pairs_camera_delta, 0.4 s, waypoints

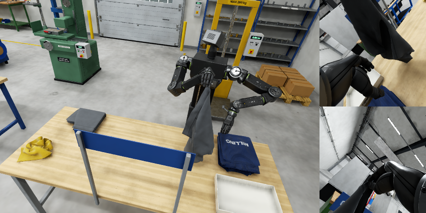R 268 -109 993, -29 84 -47, -5 -50 -86, 0, tips 13 38 102, 17 49 106, 3 47 104, -11 43 102, -23 44 92. L 461 170 1310, -16 87 46, 51 -32 80, 59, tips 13 -3 104, 18 -75 105, 3 -75 105, -11 -76 102, -23 -78 91. Base. Camera 1155, 7 -81 -58

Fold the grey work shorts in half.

R: position x=+27 y=+15 z=-19 rotation rx=+0.2 ry=-1.9 rz=-1.7 thumb thumb_x=+2 thumb_y=+14 thumb_z=-7 index index_x=+0 index_y=-14 index_z=-5 middle middle_x=+0 middle_y=-3 middle_z=-2 ring ring_x=+0 ring_y=+0 ring_z=+0 little little_x=+0 little_y=+0 little_z=+0 | L: position x=+0 y=+0 z=+0 grip=+1 thumb thumb_x=+0 thumb_y=+0 thumb_z=+0 index index_x=+0 index_y=+0 index_z=+0 middle middle_x=+0 middle_y=+0 middle_z=+0 ring ring_x=+0 ring_y=+0 ring_z=+0 little little_x=+0 little_y=+0 little_z=+0 | base forward=+0 left=+0 turn_left=+0.0
